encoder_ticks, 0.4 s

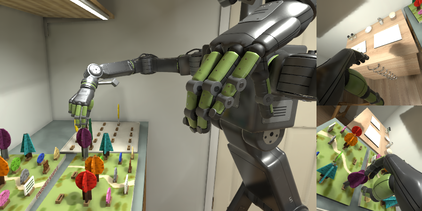R joints 80 69 -86 92 120 -51 -59, 505 -293 998, 15 10 -98, 40 91 15, 26, tips 15 26 124, 24 67 125, 6 68 126, -10 40 66, -21 39 60. L joints 100 88 -60 126 -89 93 -143, 358 360 1204, 0 0 -100, -100 0 0, 96, tips 15 12 123, 21 -106 124, 4 -106 125, -13 -107 122, -28 -104 102. Torso joints 469. Base. Camera 553 587 1282, -36 -90 -24, -93 37 2
2957,2832,1070,3091,3416,1470,1380,26,15,26,124,24,67,125,6,68,126,-10,40,66,-21,39,60,3184,3051,1362,3478,1033,3102,424,96,15,12,123,21,-106,124,4,-106,125,-13,-107,122,-28,-104,102,469,0,0,2048

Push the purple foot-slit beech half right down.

2987,2876,1076,3122,3369,1483,1494,26,15,26,124,24,68,126,6,68,126,-10,41,65,-22,39,59,3185,3052,1363,3479,1034,3103,425,96,15,12,123,21,-106,124,4,-106,125,-13,-107,122,-28,-104,102,469,0,0,2048
